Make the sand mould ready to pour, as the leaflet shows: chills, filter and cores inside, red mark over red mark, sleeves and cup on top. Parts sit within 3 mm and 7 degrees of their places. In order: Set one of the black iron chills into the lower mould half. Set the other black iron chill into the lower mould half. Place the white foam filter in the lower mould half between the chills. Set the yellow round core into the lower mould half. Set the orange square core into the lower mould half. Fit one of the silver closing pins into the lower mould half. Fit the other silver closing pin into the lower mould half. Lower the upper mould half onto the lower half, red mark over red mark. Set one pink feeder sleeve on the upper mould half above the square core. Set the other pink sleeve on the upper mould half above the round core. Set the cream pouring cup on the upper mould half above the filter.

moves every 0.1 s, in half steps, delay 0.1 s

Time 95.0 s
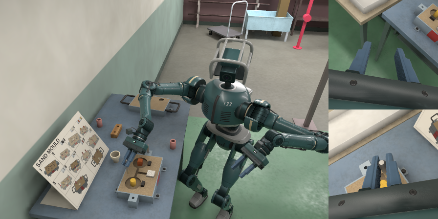C533 R453721461457555428414500552011e475681578 L576706443427557464456500590042e686697481

R529526412499496502500
R522542431499496502500
R511550460
R503546483
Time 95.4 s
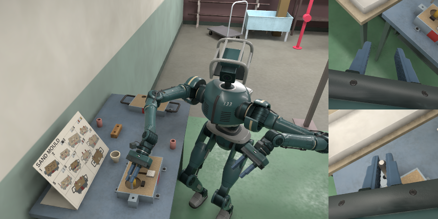C533 R460727444459554427413500549011e485687560 L576706443427557464456500590042e686697481

R498528496500500500500
hold
hold
R499500502
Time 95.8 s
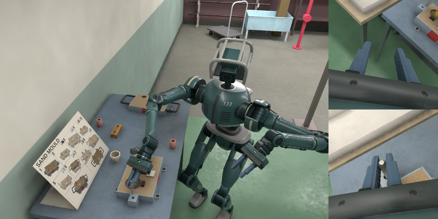C533 R460732443459554427413500549011e487691557 L576706443427557464456500590042e686697481

R499500502
hold
R501500498
R501502494
R502504489
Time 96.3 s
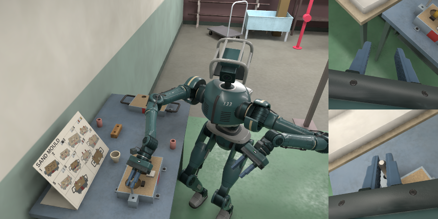C533 R460732443459554427413500549011e487691557 L576706443427557464456500590042e686697481

R502502489
R502502489499500497500
R502502489
R500506493
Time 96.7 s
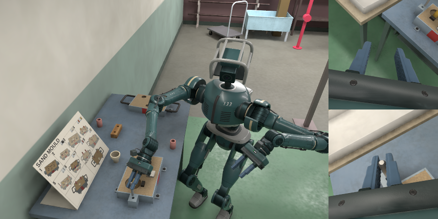C533 R460733441459554427413500549011e488692555 L576706443427557464456500590042e686697481

R499508497
R501510498
R500512500
R500512500
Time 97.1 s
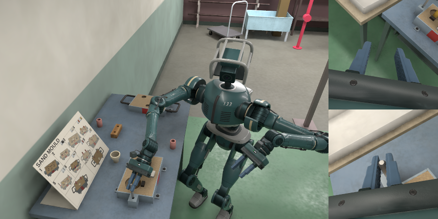C533 R460735440460555427413501549011e489694554 L576706443427557464456500590042e686697481

R500512500
R500510500
R499514502
R499512502
